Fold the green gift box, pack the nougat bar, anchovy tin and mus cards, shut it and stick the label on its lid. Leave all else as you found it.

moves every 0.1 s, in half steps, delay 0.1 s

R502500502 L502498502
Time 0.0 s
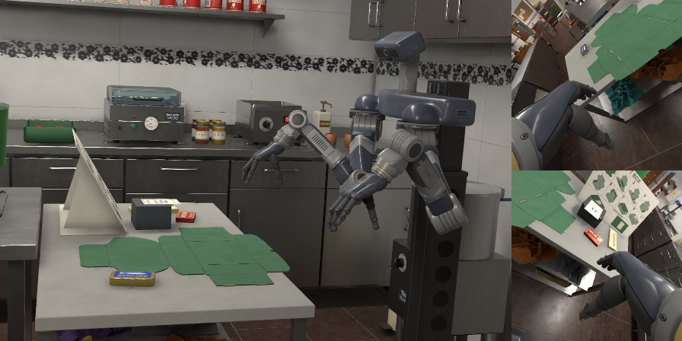C509 R511603852500600500402500478096t515488623i521606624m504606625r487607622l472604602e588602838 L566600691500600500598500522096t515512623i521394624m504394625r487393622l472396602e635598733

R502494502 L502492502
R502480502e500482500 L502480502e500482500
R502464502e502464500 L502464502e500464500
R502452502e500454500 L502452502e498454500
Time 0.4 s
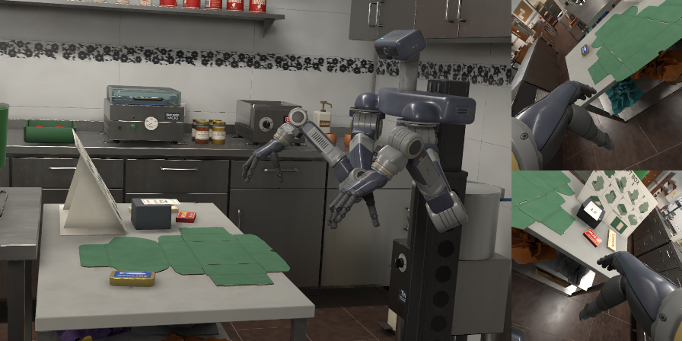C509 R510600852500600500402500478096t515488623i521606624m504606625r487607622l472604602e588600838 L566597691500600500598500522096t515512623i521394624m504394625r487393622l472396602e635596732

R502448502e496452497 L502444502e497452495
R502452502e496454497 L502450502e498454498
R502458502e500458500 L502458502e500458500
R502460502e500460500 L502460502e500460500
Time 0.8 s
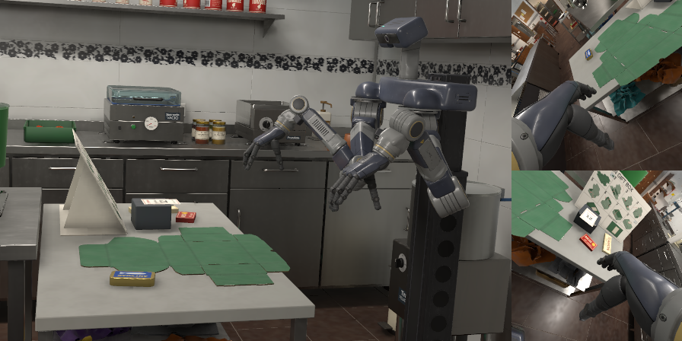C509 R511589852500600500402500478096t515488623i521606624m504606625r487607622l472604602e587589837 L566586691500600500598500522096t515512623i521394624m504394625r487393622l472396602e635586732

R502466502e504464503 L501464504e500464502
R502480502e507476505 L501478504e501476504
hold
hold
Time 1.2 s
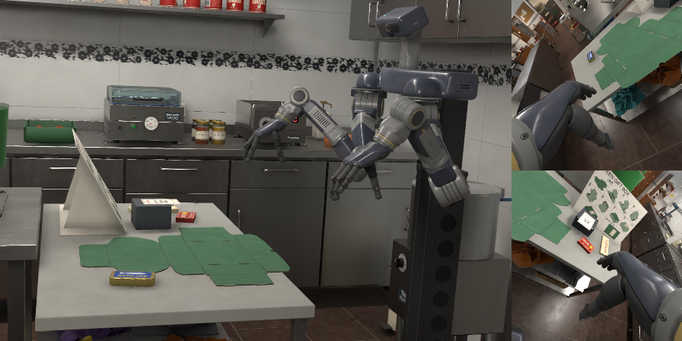C509 R511583852500600500402500478096t515488623i521606624m504606625r487607622l472604602e588582838 L566580691500600500598500522096t515512623i521394624m504394625r487393622l472396602e635578733

hold
hold
R501498504
B501502500
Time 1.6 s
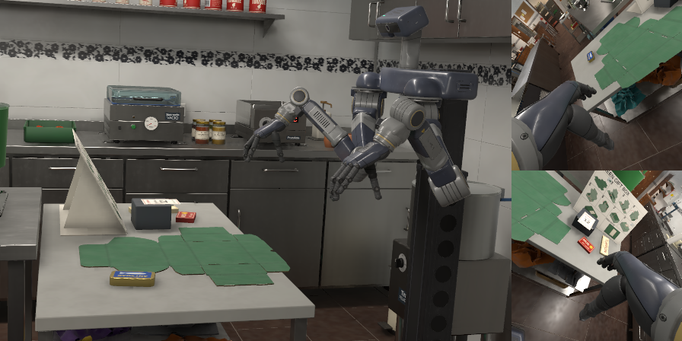C509 R511584852500600500402500478096t515488623i521606624m504606625r487607622l472604602e588582838 L566580691500600500598500522096t515512623i521394624m504394625r487393622l472396602e635579733

B503508501
B506517501
B510525502
B513533503
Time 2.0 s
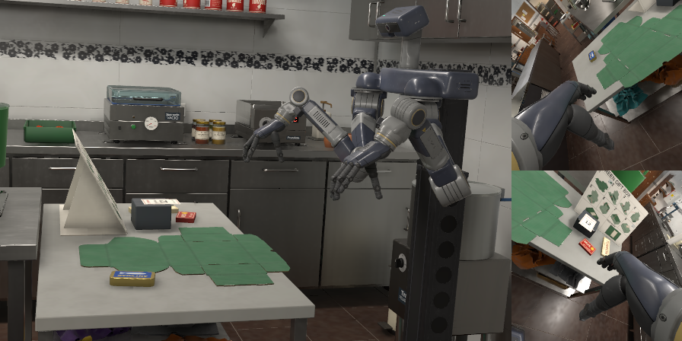C509 R510584847500600500402500478096t515488623i521606624m504606625r487607622l472604602e588582834 L566580687500600500598500522096t515512623i521394624m504394625r487393622l472396602e635578729

B515540504
L502500498 B517546504
B519550504
B521554504
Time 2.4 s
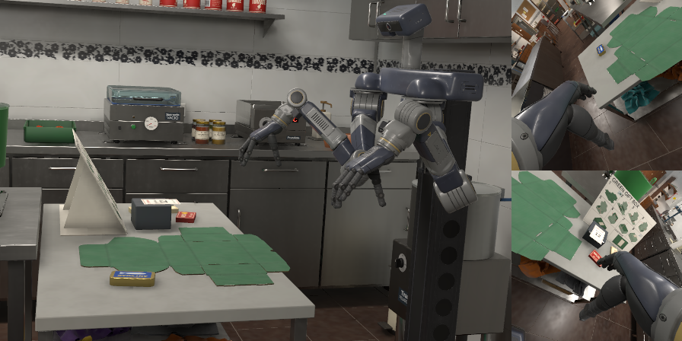C509 R507584826500600500403500477096t515488623i521606624m504606625r487607622l472604602e585582816 L565580665500600500597500523096t515512623i521394624m504394625r487393622l472396602e633578711

B522557505
B523559505
B523559505
B522559505
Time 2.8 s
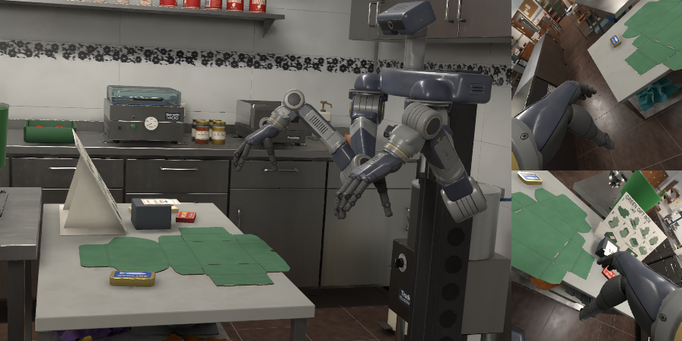C509 R503584796500600500403500475096t515488623i521606624m504606625r487607622l472604602e582582789 L563580637500600500597500525096t515512623i521394624m504394625r487393622l472396602e631578685

B521557505
B521554504
B519550504
B517545504
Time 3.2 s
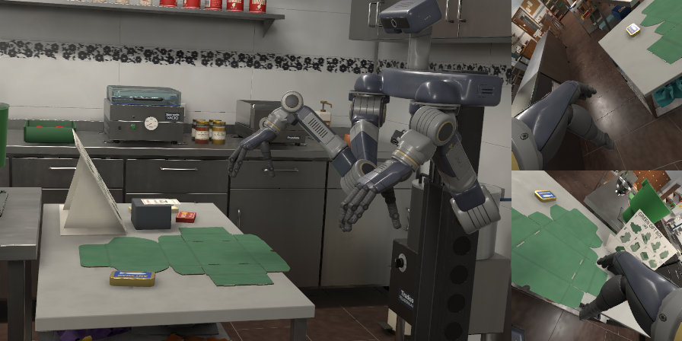C509 R500584765500600501403500474096t515488623i521606624m504606625r487607622l472604602e578582755 L563580607500600500596500526096t515512623i521394624m504394625r487393622l472396602e630578652

B515538503
B513531503
B509524502
B506517501
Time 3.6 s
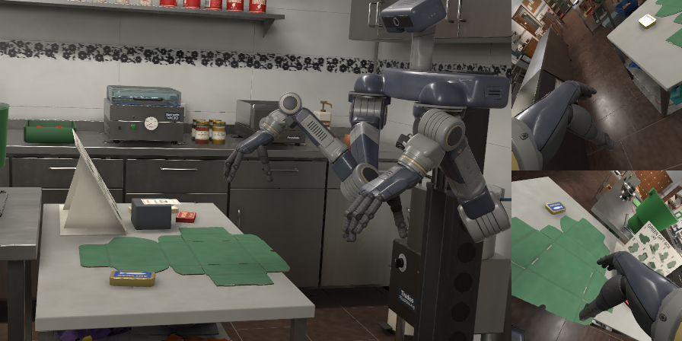C509 R499584750500600501404500473096t515488623i521606624m504606625r487607622l472604602e577582742 L563581592500600501596500527096t515512623i521394624m504394625r487393622l472396602e629578639

B503508501
hold
hold
hold
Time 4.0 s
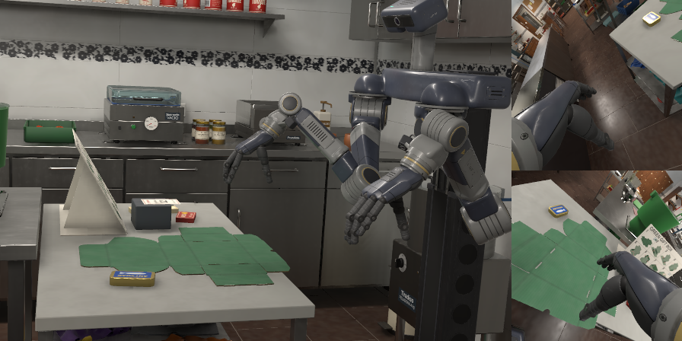C509 R499584747500600500404500473096t515488623i521606624m504606625r487607622l472604602e577582737 L563580589500600500596500527096t515512623i521394624m504394625r487393622l472396602e629578635

hold
hold
hold
hold
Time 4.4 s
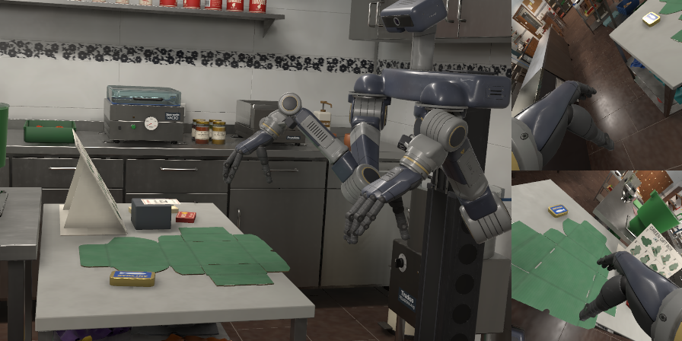C509 R499584747500600500404500473096t515488623i521606624m504606625r487607622l472604602e577582737 L563580589500600500596500527096t515512623i521394624m504394625r487393622l472396602e629578635

hold
hold
hold
R500498502
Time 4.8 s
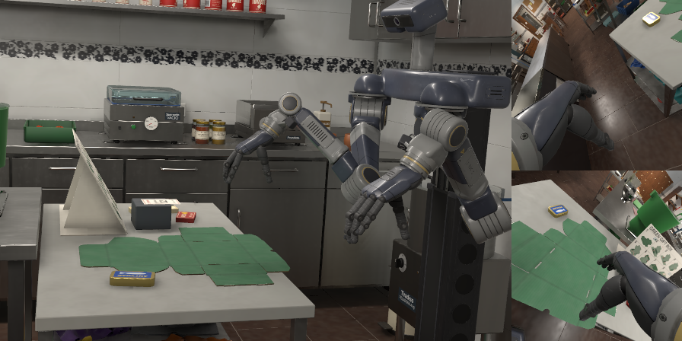C509 R499584747500600500404500473096t515488623i521606624m504606625r487607622l472604602e577582737 L563580589500600500596500527096t515512623i521394624m504394625r487393622l472396602e629578634

R496494501500500502500
R488488502497500506500e487504504
R479480503497500508500e478506509
R471474504496500512500e470506512
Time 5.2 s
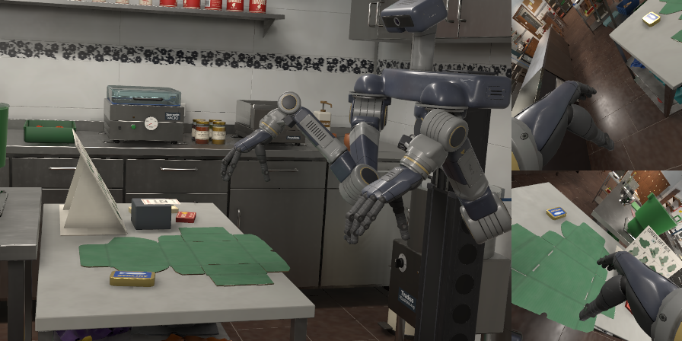C509 R496582746497600499404497473096t515488623i521606624m504606625r487607622l472604602e575582737 L563580589500600500596500527096t515512623i521394624m504394625r487393622l472396602e629578634

R463468503496502514500e463508517
R457464504496502516500e454510521
R453460505495500518500e449510527
R450458507497498518500e445512532
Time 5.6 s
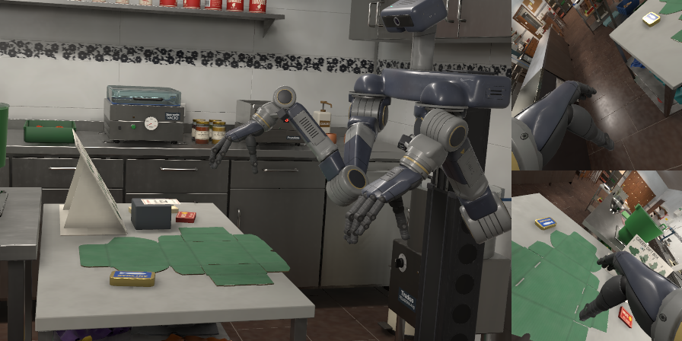C509 R486573747485599496405485474096t515488623i521606624m504606625r487607622l472604602e564584742 L563580589500600500596500527096t515512623i521394624m504394625r487393622l472396602e629578634

R450458507497498518500e441512540
R452462509499498518500e442514548
R452468511500496516500e443514556
R454476513502496512500e442512562
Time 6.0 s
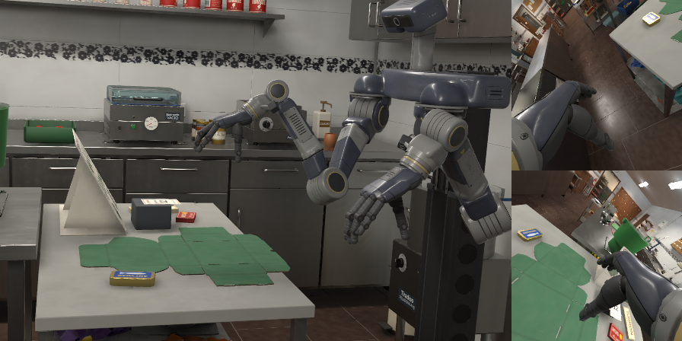C509 R475566747474597496408474472096t515488623i521606624m504606625r487607622l472604602e554586749 L563580589500600500596500527096t515512623i521394624m504394625r487393622l472396602e629578634

R455486516503496509500e445512569
R459498518503496507500e453514574
R463510521506496503500e460514579
R468524526507496497500e465512584
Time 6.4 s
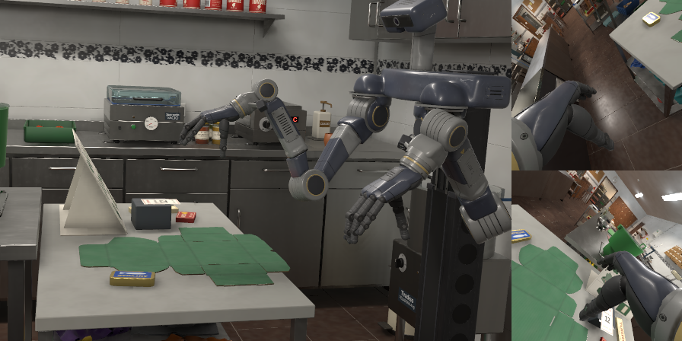C509 R465564750469595498410470468096t515488623i521606624m504606625r487607622l472604602e542589764 L563580589500600500596500527096t515512623i521394624m504394625r487393622l472396602e629578634

R471538530505498493500e473512585
R477548535503498490500e481512584
R482558540504500486500e488510583
R488566543505502482500e494508580
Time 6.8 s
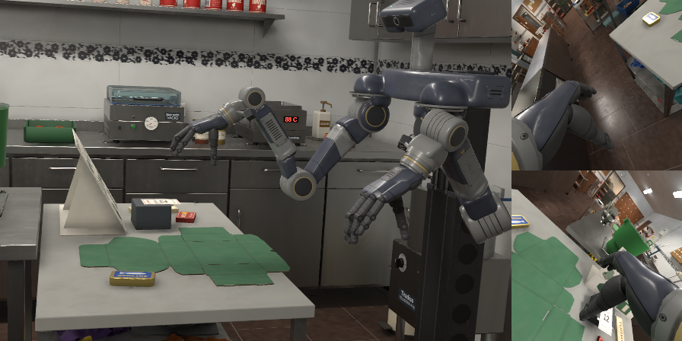C509 R459573757475597502409477465096t515488623i521606624m504606625r487607622l472604602e536591783 L563580589500600500596500527096t515512623i521394624m504394625r487393622l472396602e629578635

R493570545503502480500e501506575
R499570546501504480500e506506568
R505570547499504480500e509506562
R509566546499506480500e512506556
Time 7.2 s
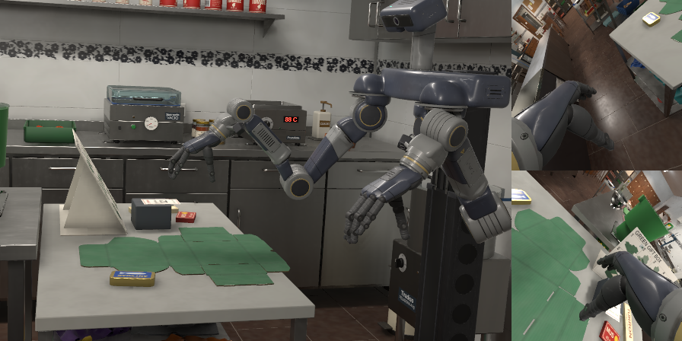C509 R458589766490599505406492467096t515488623i521606624m504606625r487607622l472604602e536593799 L563580589500600500596500527096t515512623i521394624m504394625r487393622l472396602e629578635

R512560542499506482500e513504548
R513554536498506484500e512504540
R511546532498506486500e511502534
R512534526498504488500e510500526
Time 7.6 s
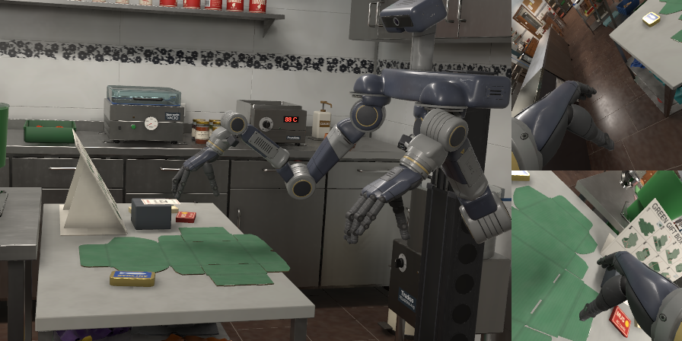C509 R461603775504600504404505472096t515488623i521606624m504606625r487607622l472604602e539594810 L563580589500600500596500527096t515512623i521394624m504394625r487393622l472396602e629578634

R509524520497504491500e508500517
R506516513499502496500e504500511
hold
R504500503
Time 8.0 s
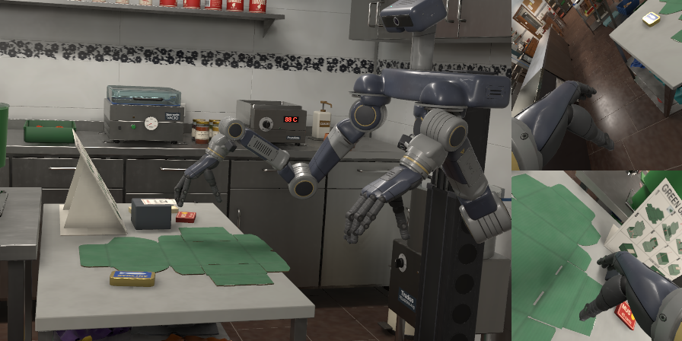C509 R463608778510599503404510474096t515488623i521606624m504606625r487607622l472604602e541595815 L563580589500600500596500527096t515512623i521394624m504394625r487393622l472396602e629578635

hold
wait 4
R501498504
hold
hold
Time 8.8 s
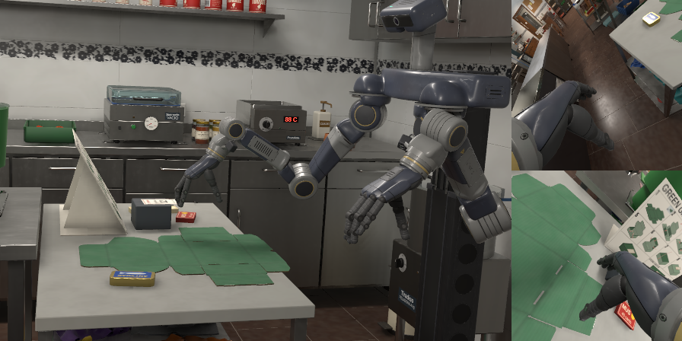C509 R463608778510599503404510474096t515488623i521606624m504606625r487607622l472604602e541595815 L563580589500600500596500527096t515512623i521394624m504394625r487393622l472396602e629578635

R488556510 L467508544
R477606517 L432520587500500498500
R482582513 L418526605501500496500
R493528507 L418524603501500496500e462524512
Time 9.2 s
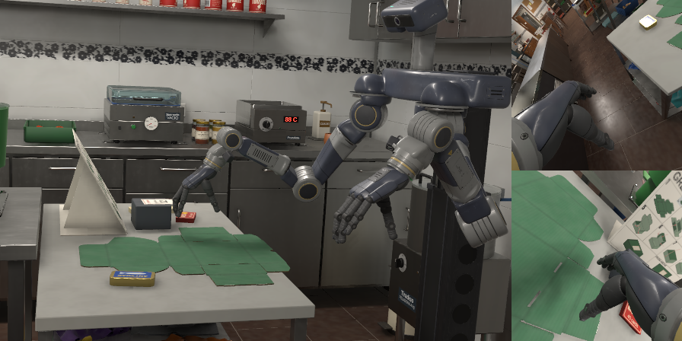C509 R460619780510599503404510474096t515488623i521606624m504606625r487607622l472604602e544598814 L556583598501600500596499527096t515512623i521394624m504394625r487393622l472396602e626582636

R502504502 L420526599e462518510
L425528598502502498500
L423528598502502498500
L420528599500500498500
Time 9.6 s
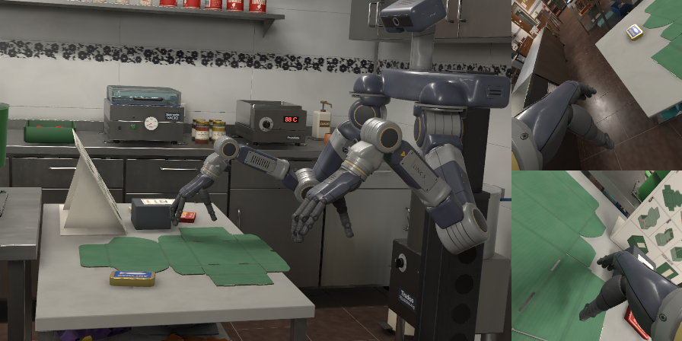C509 R459622781510599503404510474096t515488623i521606624m504606625r487607622l472604602e545598814 L537589619503600501596497527096t515512623i521394624m504394625r487393622l472396602e617587639

L420530599501500496500
L423532598e440502511
L423534596500500498500e439500513
L425536596500500498500e435498517
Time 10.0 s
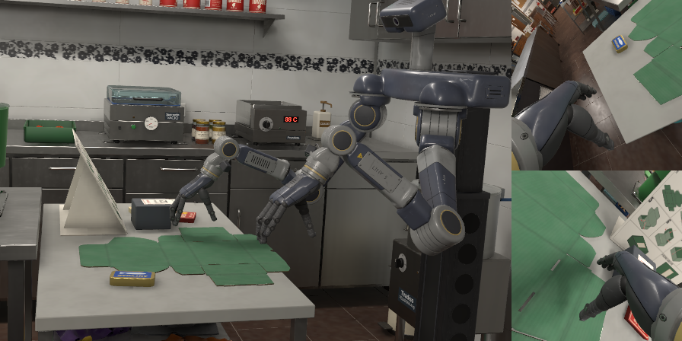C509 R459623781510599503404510474096t515488623i521606624m504606625r487607622l472604602e545598814 L519596641506600502596494527096t515512623i521394624m504394625r487393622l472396602e604589642

L425540596e432498522
L423544594500500498500e431498528
L426550592e432496532
L428556586502502498500
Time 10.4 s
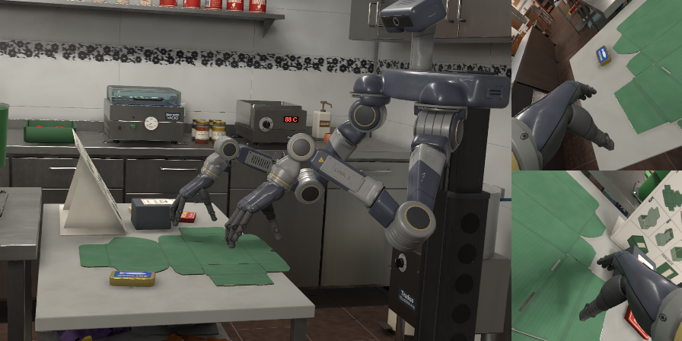C509 R459623781510599503404510474096t515488623i521606624m504606625r487607622l472604602e546598814 L500606664509600502596491527096t515512623i521394624m504394625r487393622l472396602e586588648

L436572575
L448580561500500500500
L473552534500500500500
L495516509
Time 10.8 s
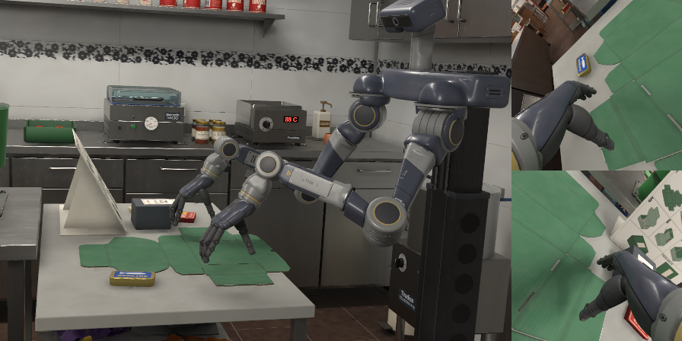C509 R459623781510599503404510474096t515488623i521606624m504606625r487607622l472604602e546599814 L487620679510599503596489526096t515512623i521394624m504394625r487393622l472396602e578589655

hold
hold
hold
hold
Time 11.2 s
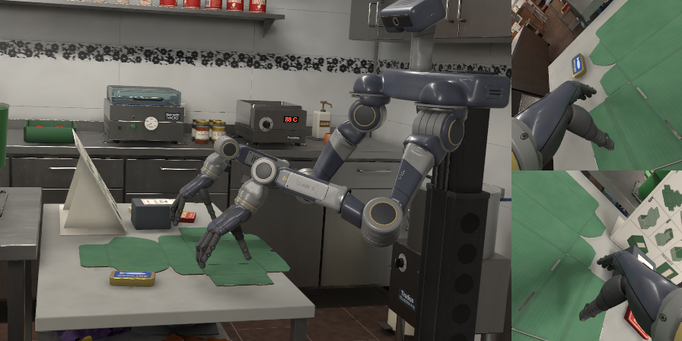C509 R459623781510599503404510474096t515488623i521606624m504606625r487607622l472604602e546599814 L487622680510599503596490526096t515512623i521394624m504394625r487393622l472396602e577589656

hold
R500498498
hold
hold
hold
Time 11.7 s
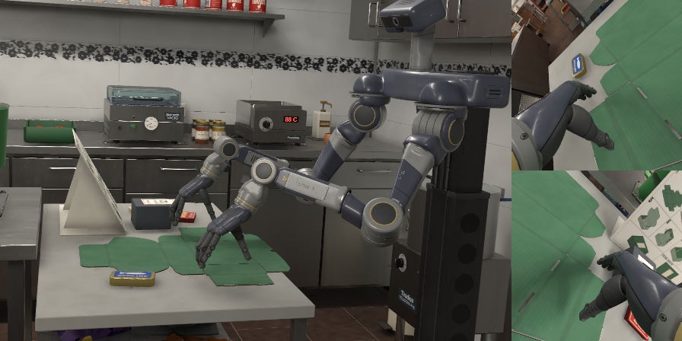C509 R459623780510599503404510474096t515488623i521606624m504606625r487607622l472604602e545598814 L487622680510599503596490526096t515512623i521394624m504394625r487393622l472396602e577589656

R502510500 L503508494
R500520502 L503520490
R501524504 L508524489
R505520505500500500500 L511522492500498500500
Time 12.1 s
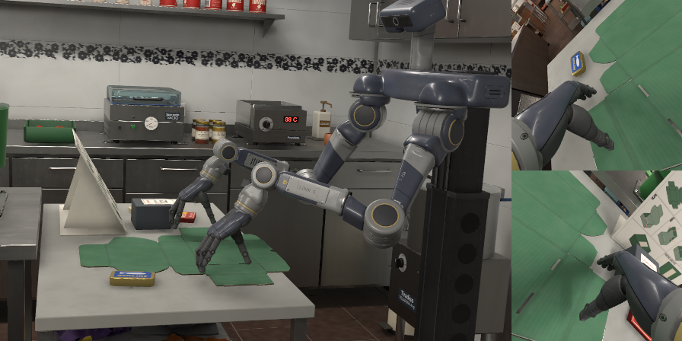C509 R459626781510599503404510474096t515488623i521606624m504606625r487607622l472604602e546599814 L487626679510599503596489526096t515512623i521394624m504394625r487393622l472396602e579590656

R515514506 L519514497
R523508508 L526506502e519508495
R532502505 L532502501
R538500500 L540500500
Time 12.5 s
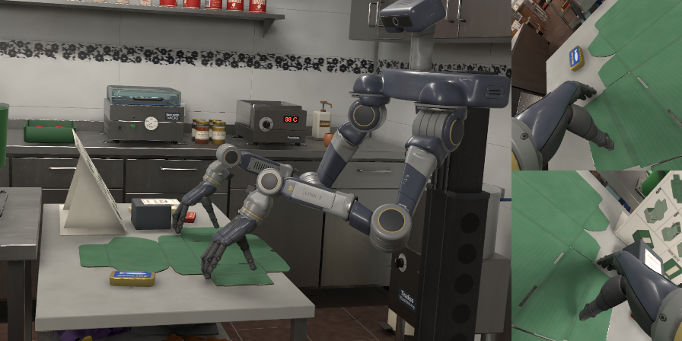C509 R462629782510599503404510474096t515488623i521606624m504606625r487607622l472604602e549601814 L491628678510599503596490527096t515512623i521394624m504394625r487393622l472396602e583592656

R550498493 L552498494
R558498489500498500500 L563500487
R566498480 L567500482
R566500476 L568500478
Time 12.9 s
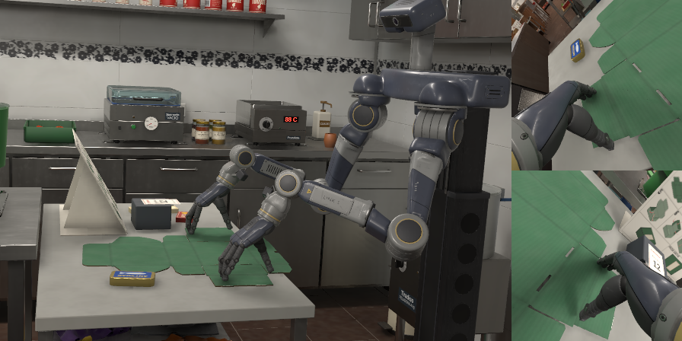C509 R473628780509600503404510473096t515488623i521606624m504607625r487607622l472604602e558606812 L503628676510599503596490527096t515512623i521394624m504394625r487393622l472396602e592598657

R556504476 L558504476e555518508
R543506480 L545506481
R526506488 L528506488500498498500
hold
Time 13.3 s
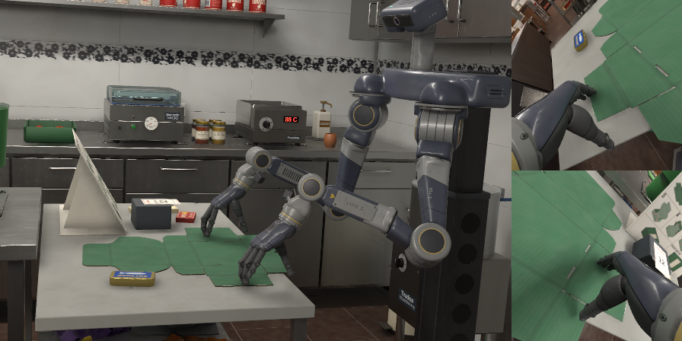C509 R484629776509600503404509473096t515488623i521606624m503609625r487607622l472604602e568609809 L514629672509600503596491527096t515512623i521394624m505391625r487393622l472396602e605602659

Rm501497501 Lm499503501
Rm501496501 Lm499504501
R502502500m501496501 L502502500m499504501
R502488500m501495501e484494512 L502488500m499505501
R496470501 L496470499
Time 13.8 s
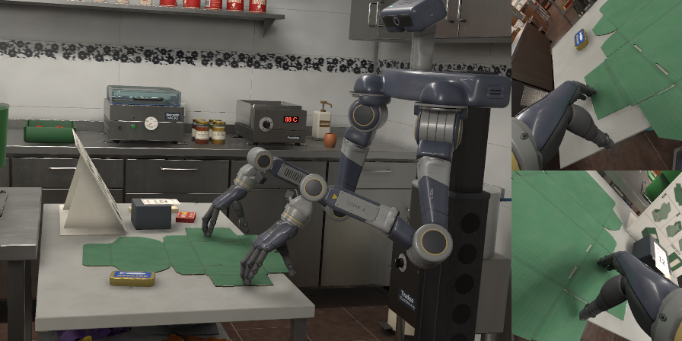C509 R484629775509600503404509473096t515488623i521606624m503609625r487607622l472604602e569610808 L514629671509600503596491527096t515512623i521394624m504391625r487393622l472396602e606603660

R460458512500502498500m500499501 L467460505500502498500m500501501
R422460523500504500500m500502500 L439462513500504500500m500498500
R401482528500506500500 L421476516500504500500
R405506528500506500500 L416492518500504500500
